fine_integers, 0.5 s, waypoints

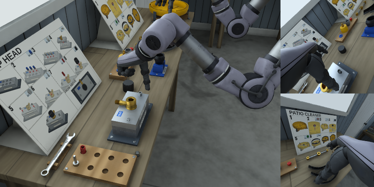R 554 -177 1076, 28 18 -94, 62 -78 3, 96, tips 15 -12 123, 26 105 124, 5 106 125, -16 106 122, -40 102 103. L 554 337 989, 2 0 -100, -89 46 -2, 72, tips 15 12 123, 26 -105 124, 5 -44 74, -11 -41 66, -27 -37 59. Base. Camera 339 1052 1474, 21 -78 -59, -97 -26 0
55360,-17661,107630,-28484,-10082,-4997,9600,1504,-1205,12307,2592,10542,12444,500,10633,12532,-1610,10618,12174,-3972,10202,10318,55413,33686,98893,-16316,26661,-132,7171,1527,1234,12275,2589,-10510,12446,500,-4366,7426,-1136,-4057,6572,-2702,-3746,5898,0,0,0

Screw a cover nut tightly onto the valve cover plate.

55360,-17663,107632,-28484,-10082,-4996,9600,1499,-1201,12307,2592,10539,12445,500,10631,12533,-1610,10615,12175,-3972,10200,10320,54911,33714,98476,-17946,25585,-110,5796,1529,149,12424,2482,-9545,12563,500,-4366,7435,-1138,-4056,6535,-2706,-3744,5846,19,11,0
